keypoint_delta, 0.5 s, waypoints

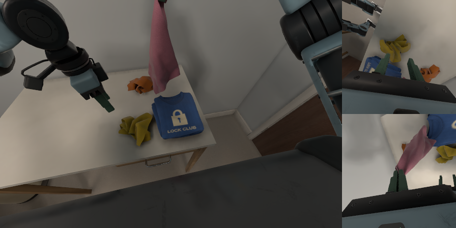R -23 60 442, -32 86 41, 13 47 -87, 2. L -204 274 243, 9 100 1, -53 4 85, 49. Base. Head -12 54. Camera 1281, 0 81 58, 100 0 0

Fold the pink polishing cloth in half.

R499500499499497505500501497 L499500499500500501500500501 B495539501
